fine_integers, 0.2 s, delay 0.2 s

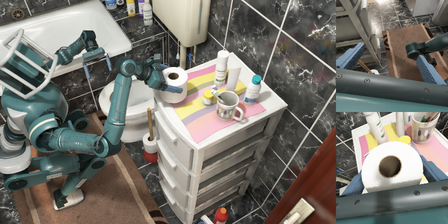R 547 -394 1035, 81 -20 -55, -23 -97 1, 101. L 366 77 762, -12 -86 -49, -93 27 -25, 110. Camera 147 -1082 1844, 29 55 -78, 88 -48 -1
54721,-39373,103482,26482,-3085,14282,10093,36643,7702,76192,12217,-19055,9975,11000

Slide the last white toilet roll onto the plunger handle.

54718,-29117,103608,27096,-1419,14630,10000,36641,7728,76198,12215,-19054,9982,11000
